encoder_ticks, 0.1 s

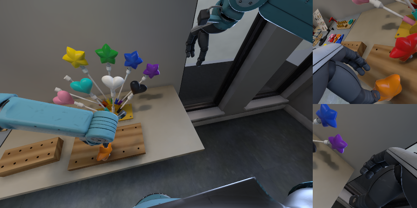R joints 108 56 -77 114 75 -89 57, 488 -242 422, 1 0 -100, 100 0 1, 49, tips 15 15 124, 24 79 125, 6 79 125. L joints 96 24 -116 122 66 -104 163, 377 165 159, 0 0 -100, -48 -88 0, 46, tips 15 -17 124, 23 -77 126, 6 -77 125. Torso joints 371. Base. Head -13 48. Camera 124 -18 625, 65 -15 -74, -23 -97 0
3274,2683,1172,3345,2901,1038,2693,49,15,15,124,24,79,125,6,79,125,3137,2316,731,3440,2799,869,3905,46,15,-17,124,23,-77,126,6,-77,125,371,0,0,2048,1900,2593

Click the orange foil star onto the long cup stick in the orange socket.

3274,2683,1172,3345,2901,1038,2693,50,15,14,124,24,78,125,6,79,125,3124,2314,723,3432,2784,876,3906,45,15,-17,124,24,-77,126,6,-78,125,371,0,0,2048,1900,2593
